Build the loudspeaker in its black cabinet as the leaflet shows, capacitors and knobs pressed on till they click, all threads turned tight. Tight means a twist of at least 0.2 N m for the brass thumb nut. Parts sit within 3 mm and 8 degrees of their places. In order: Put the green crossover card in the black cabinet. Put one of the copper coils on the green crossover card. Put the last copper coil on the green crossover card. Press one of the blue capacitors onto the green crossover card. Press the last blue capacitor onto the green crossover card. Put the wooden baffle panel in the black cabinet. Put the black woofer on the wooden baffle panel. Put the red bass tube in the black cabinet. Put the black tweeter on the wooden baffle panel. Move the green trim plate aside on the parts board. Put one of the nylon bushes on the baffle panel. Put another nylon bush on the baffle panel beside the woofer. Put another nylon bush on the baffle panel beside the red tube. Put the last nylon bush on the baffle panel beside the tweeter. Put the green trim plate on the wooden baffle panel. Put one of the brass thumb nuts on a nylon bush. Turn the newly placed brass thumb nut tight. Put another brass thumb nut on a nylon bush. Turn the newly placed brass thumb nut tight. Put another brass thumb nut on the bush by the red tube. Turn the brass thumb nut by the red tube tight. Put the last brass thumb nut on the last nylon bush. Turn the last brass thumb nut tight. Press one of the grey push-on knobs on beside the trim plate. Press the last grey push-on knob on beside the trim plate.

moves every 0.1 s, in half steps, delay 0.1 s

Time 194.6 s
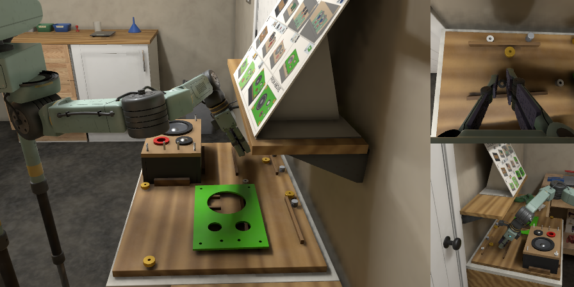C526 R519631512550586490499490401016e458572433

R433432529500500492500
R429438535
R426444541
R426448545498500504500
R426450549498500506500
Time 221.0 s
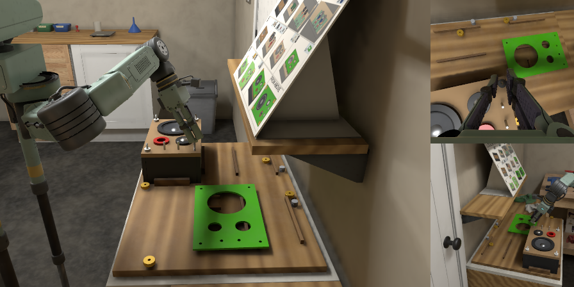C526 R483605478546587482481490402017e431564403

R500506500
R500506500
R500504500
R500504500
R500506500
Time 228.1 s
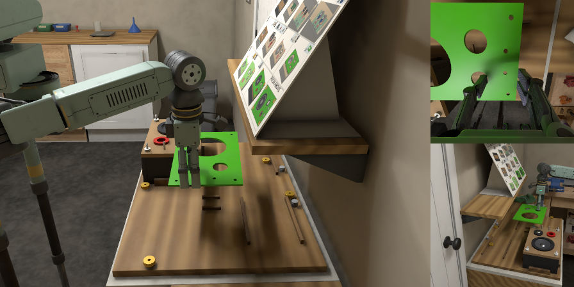C526 R481605431502600504501504400059e401562389

R454484602496496500500
R452490602498496502500e527486513
R452492600498496502500e533492513
R452494598
R450496598
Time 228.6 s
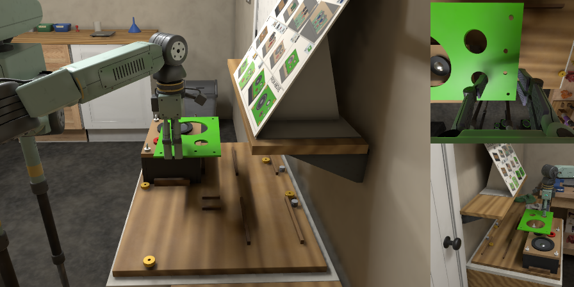C526 R469602458501600499503499400059e408555394

R450498594502500502500
R453502588502498502500e545492524
R465510565e549520514
R480516539e536526505
R493512516
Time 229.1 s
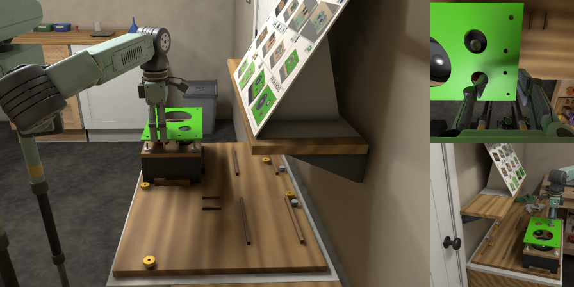C526 R457603479501600499504499400059e418554399

hold
R500500502
hold
R500498500502500500500
hold
hold
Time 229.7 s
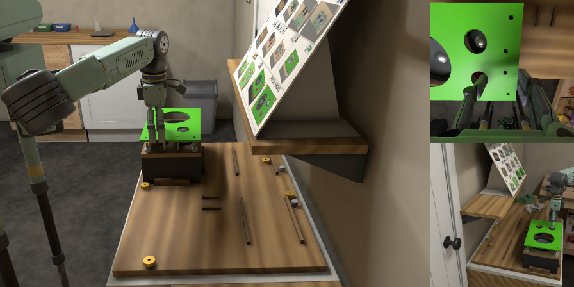C526 R457604480500600500504500400059e419555399

hold
hold
R500508502
R500516502502502500500
R500516502
R500508500
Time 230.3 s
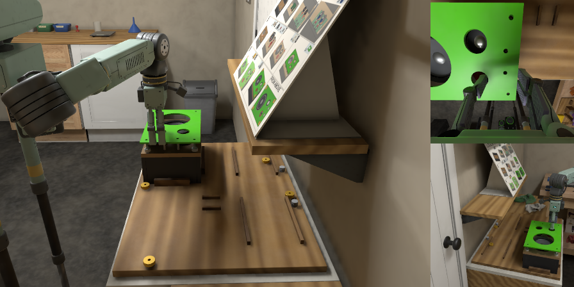C526 R457606480500600500503500400059e419555399

R500506500502500498500
R500508500
R500508500
R500508500
R500504500
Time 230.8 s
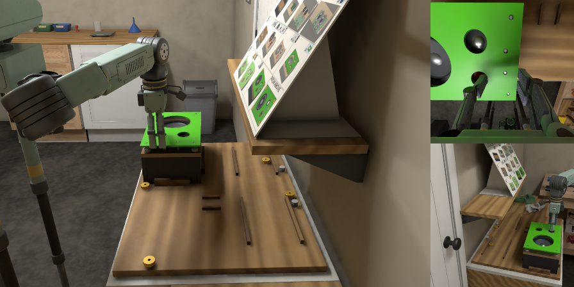C526 R457609480501600501503501400059e419556398

R500502500
hold
hold
R500506500
R500514500
R500512500
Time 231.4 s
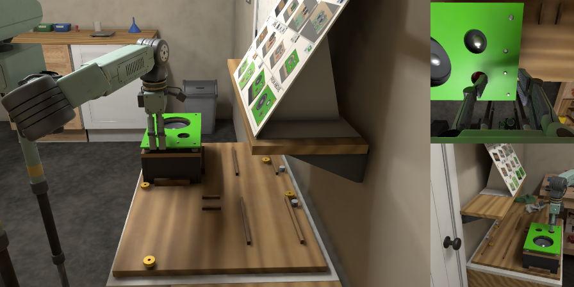C526 R457610480501600500503500400059e419557398

R500506500500500500510
R500502500500500500507
hold
hold
R500496498
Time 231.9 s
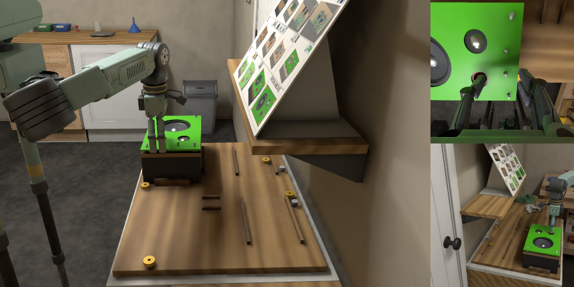C526 R457612480500600500503500400067e419557398

R497482486
R497468468
R498468438
R500476410500498500469
R506486398
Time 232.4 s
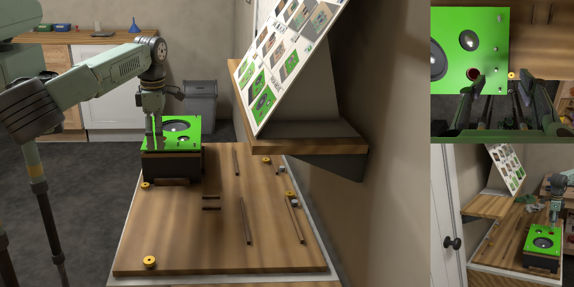C526 R456606473501600500503500400067e413558394

R510490396e421518469
R510496396e417502479
R508498394e427510483
R510502396e432502489
R510508396e434494495
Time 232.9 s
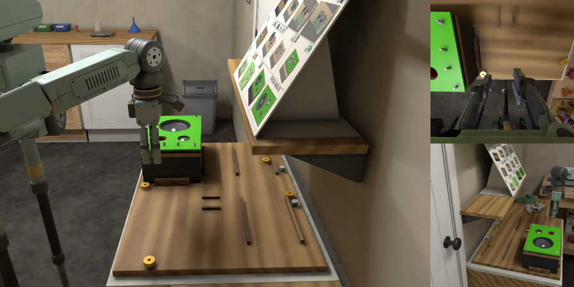C526 R458604443501600501504501400036e388564386

R508512396e446502496
R508518396498502500500
R508528400e462508498
R508536404498500500500e462496501
R506546410e472512497
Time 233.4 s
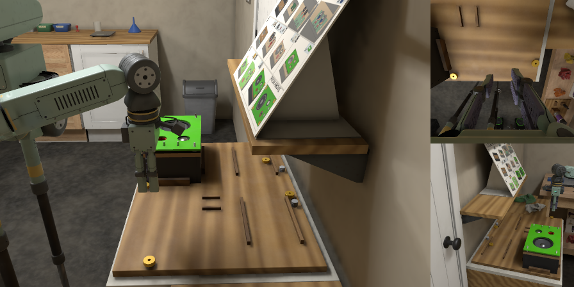C526 R460608418500600501503501400036e378565385

R505558414e480530493
R505572420
R505576432
R504570450
R503556470
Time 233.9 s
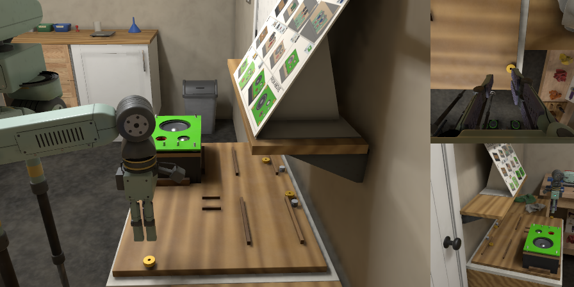C526 R462624396500600501504501400036e373573383

R504534488
R502516498
R502506500
R500504500
hold
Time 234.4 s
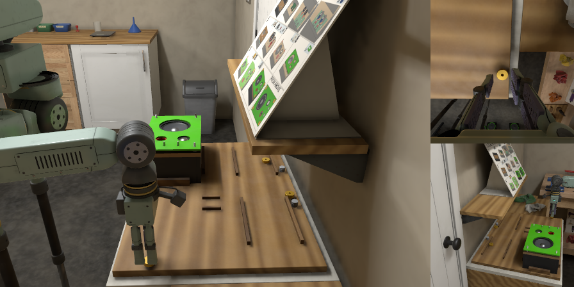C526 R462632392500600500504500400036e372577383

hold
hold
R502514502
R504528502
R504530502
R500522500
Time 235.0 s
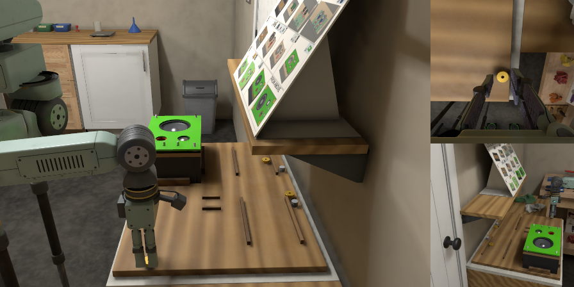C526 R462635392500600500504500400036e372578383

hold
hold
hold
R500500500500500500465
hold
hold
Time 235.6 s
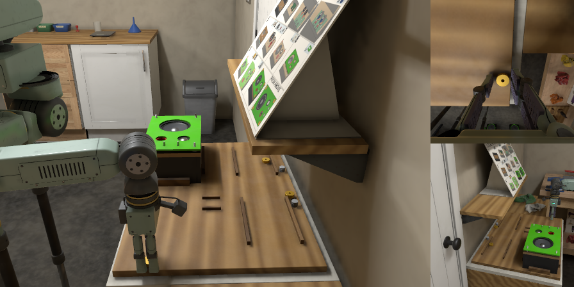C526 R462638392500600500504500400036e372580382

hold
hold
hold
R500486504
R498458510
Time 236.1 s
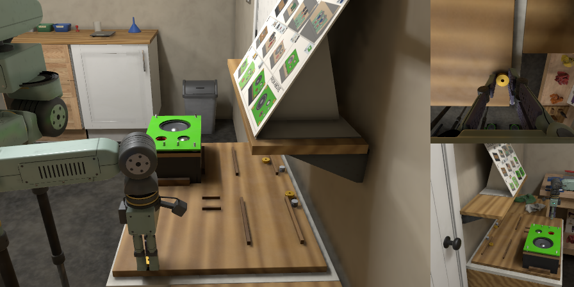C526 R462638392500600500504500400024e372580382

R497430526
R494412546
R493410564
R489414576
R487424587
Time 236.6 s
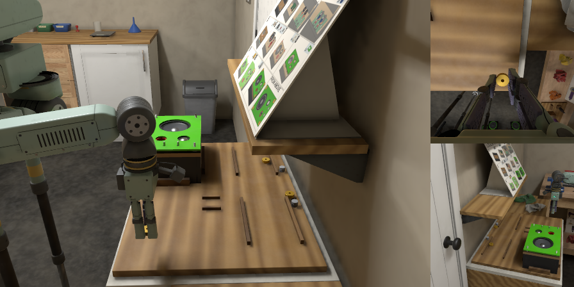C526 R461618403501600500504500400024e373567385

R488436597
R486450603
R484462611
R485472615
R486480613
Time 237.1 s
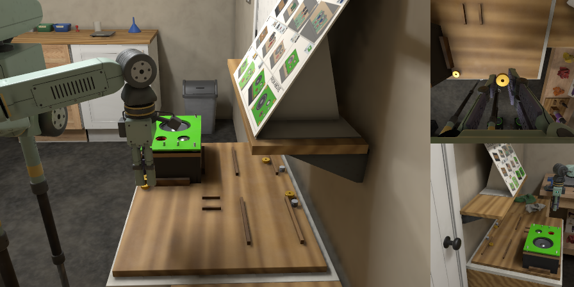C526 R458605427501600499504499400024e378558387

R486486613e551474514
R485492617e572494509
R485494617e582500511
R487496615e595504516
R485498617e597496528
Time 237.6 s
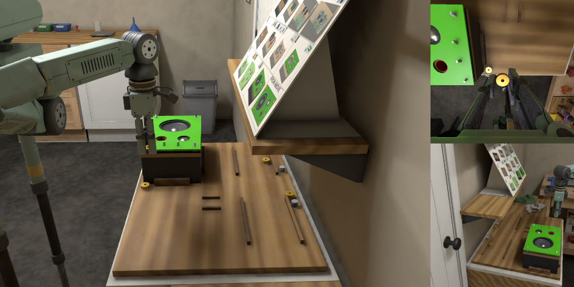C526 R454601457500600499504499400024e393552391

R485500619e608498538
R485500617e616504547
R485498617e618506559
R485500619e621508573
R487500615e615512584
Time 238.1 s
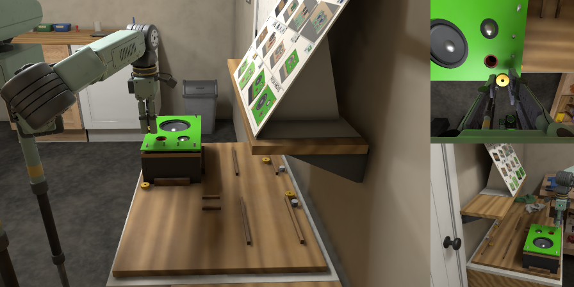C526 R450601487500600500504500400024e422552402

R487500617e604502596
R487500615e592502604
R485498617e582502611
R484500613e575510615
R488506593e558518598
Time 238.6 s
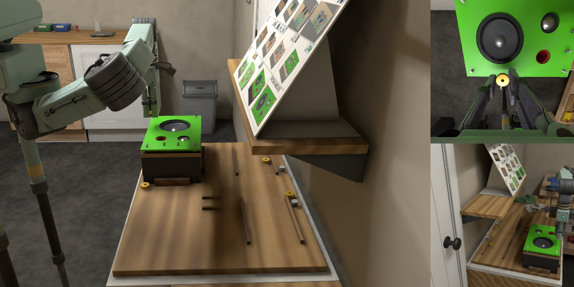C526 R445601521500600499504499400024e452553435

R491516566e539518567
R497518536
R501510514
hold
hold
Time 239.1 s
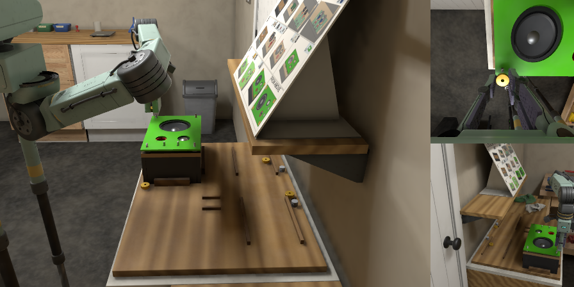C526 R444604533500600500504500400024e458555445

hold
hold
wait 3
R508504500
R516508501
R514512501
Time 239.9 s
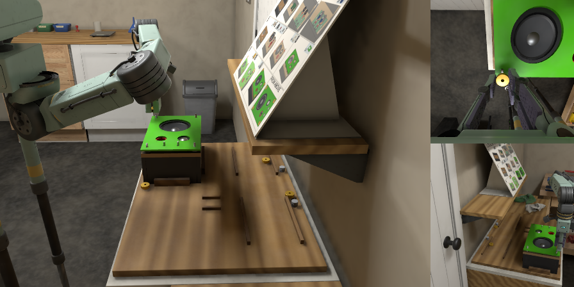C526 R445604533500600500504500400024e458555444

R508512502
R502508500
R500506500
R500508500
R500510500
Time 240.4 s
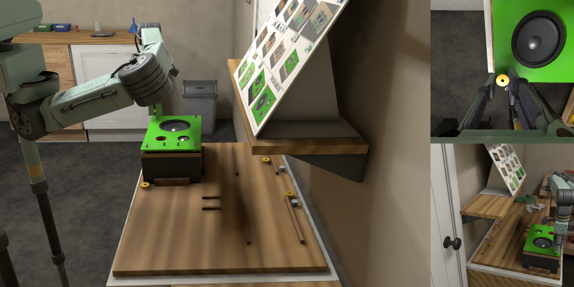C526 R446607533500600500504500400024e458556444

R500510500
R500508500
hold
R500502500
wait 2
R502500500498538500500
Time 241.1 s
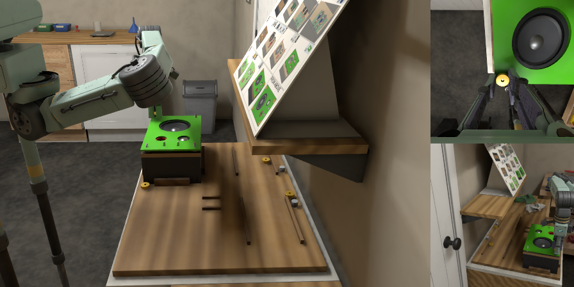C526 R446609533500600500504500400024e458557444

R502500500500576500500e498496500
R502500500500596500500e498498500
R502500500500596500500e502506502
R502500500500594500500e496492498
R502500498500588500500
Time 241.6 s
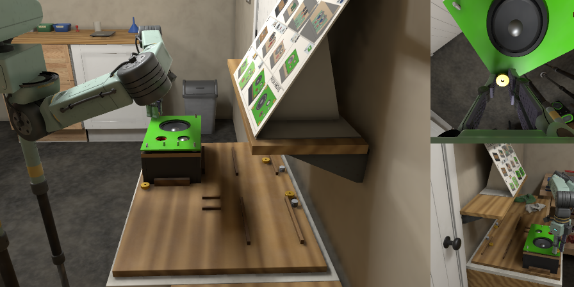C526 R446609533500600500445500416024e458556444

R500500498500556500500
hold
R500500500500504500500
hold
hold
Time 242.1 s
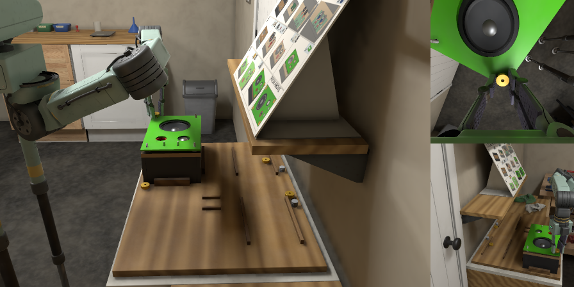C526 R446609533500600500416500446024e456552443

R500500498500494500510
R500500498500484500508e508516502
R500500500500448500500
R500500502500412500500
R498500500500394500500
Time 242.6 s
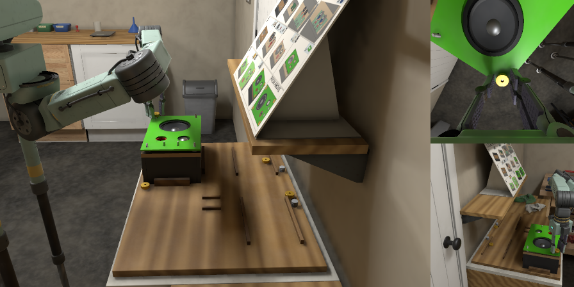C526 R447609533500600500433500426032e458558444

R500500500500390500500e523552513
R500500500500390500500e514534509
R500500500500388500500e506516508
R498500500500390498500e500500502
R498500500500388500500e502504502
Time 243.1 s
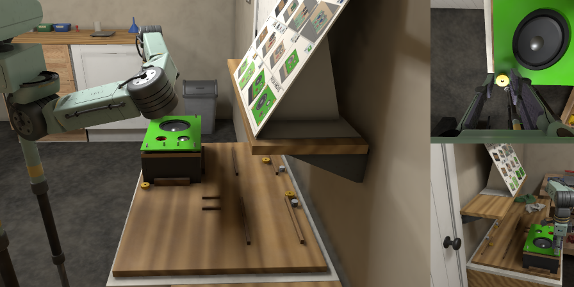C526 R446608533500600500515500401032e461565445

R500500500500388500500e500500500
R500500500500388500500e500500500
R500500498500390500500e496490498
R500500500500390500500e500500500
R500500500500390500500e500500500
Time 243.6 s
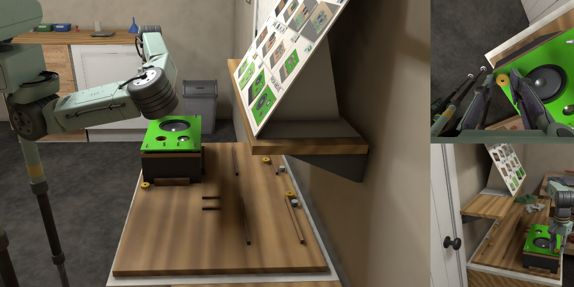C526 R446608533500600500592500461032e461564445

R500502500500390500500e504510502
R500500498500390500500e498496498
R500500500500388500500e500500498
R502500500500388500500e498494498
R500500500500388500500e502504502
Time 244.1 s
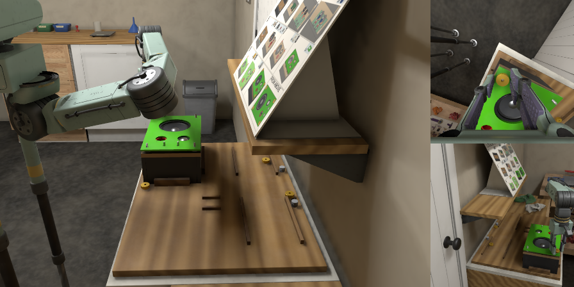C526 R446608533500600500575500566032e461565446

R500500500500390500500e500500500
R500500500500388500500e502506502
R502500500500388500500e498496500
R500500500500398500468e498496498
R500500500500438500500
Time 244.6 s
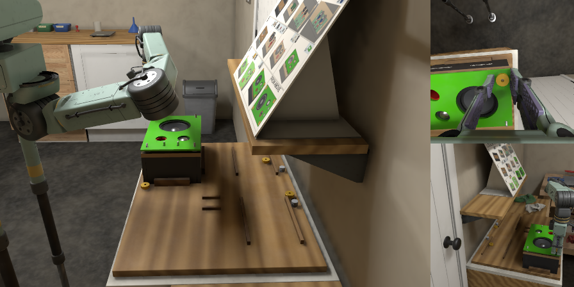C526 R446609533500600500495500600032e462565446

R500500500500490500500
R500500500500548500500e490472494
R500500500500590500500
R500500500500610500500
R500500500500612500500e488476496
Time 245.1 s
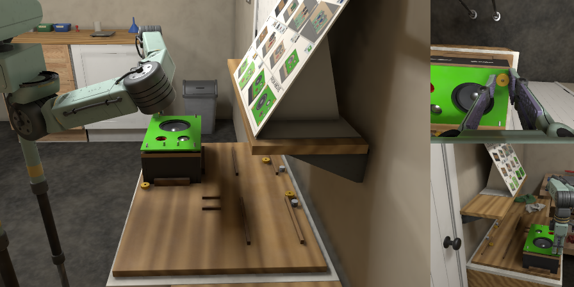C526 R446609533500600500501500600024e460560444

R500500500500612500500e492484498
R500500500500612500500e498496500
R500500500500614500500e498496500
R500500500500612500500e500500502
R500500500500612500500e502504502
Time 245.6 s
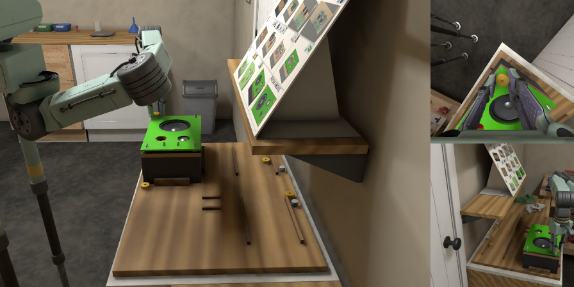C526 R446609533500600500585500552024e458556443

R500500500498610500500e500498502
R500500500498612500500e502504504
R500500500500614500500e500500502
R500500500500612500500e502502500
R500500500500612500500e502504502
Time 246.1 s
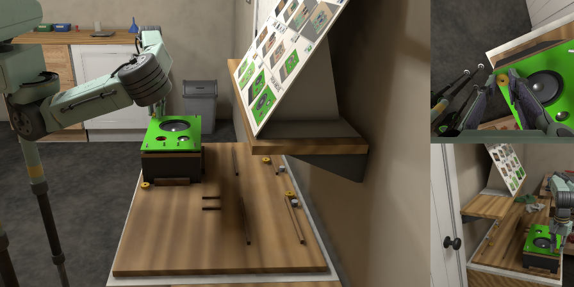C526 R446609533500600500589500454024e458556444

R500500500500610500500e500500500
R500500500500612500500e498496500
R500500498500614500500e496492498
R500500498500614500500e502506500
R500500498500612500500e500500502
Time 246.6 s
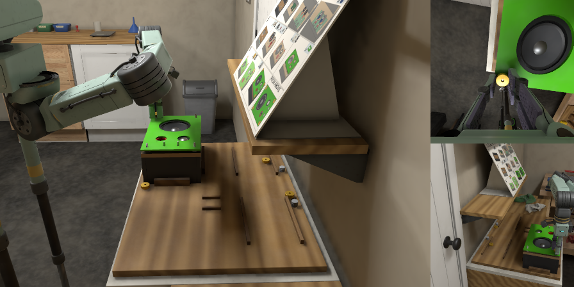C526 R446609533500600500508500400024e458556444

R500500500500610500500e500500502
R500500500500610500500e492484498
R500500500500604500500
R500500500500568500500
hold
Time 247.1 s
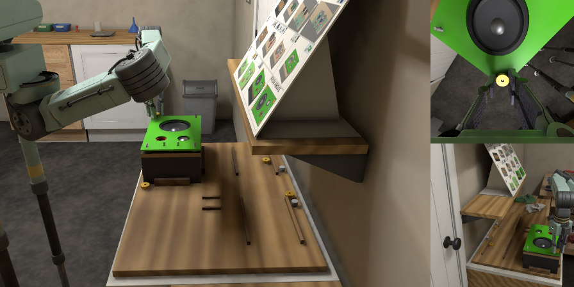C526 R446609533500600500417500445024e455551443

hold
R500500500500500500500
R500500500500500500510
R500500500500496500508
R500500500500484500500
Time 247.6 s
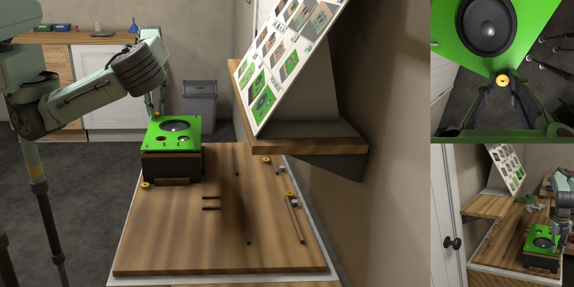C526 R446609533500600500414500449026e455550443

R500500500500448500500
R500500500500412500500e524548507
R500500500500392500500
R498502500500388500500
R498500500500390500500
